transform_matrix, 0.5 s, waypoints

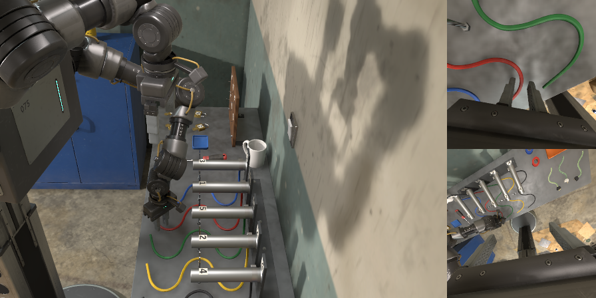R 453 -65 621, 0 0 -100, 0 -100 0, 110. L 359 161 19, -1 0 -100, -55 -83 0, 26. Camera 677 -771 1133, -10 78 -62, 98 17 5
right matrix: 1.000 -0.001 0.001 0.453 -0.001 -1.000 0.001 -0.065 0.001 -0.001 -1.000 0.621; gripper: 0.110
left matrix: 0.833 -0.553 -0.009 0.359 -0.553 -0.833 0.004 0.161 -0.009 0.001 -1.000 0.019; gripper: 0.026

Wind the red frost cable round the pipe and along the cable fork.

right matrix: 1.000 -0.016 0.001 0.453 -0.016 -1.000 0.001 -0.065 0.001 -0.001 -1.000 0.621
left matrix: 0.840 -0.542 0.003 0.359 -0.542 -0.840 0.000 0.162 0.003 -0.001 -1.000 0.008
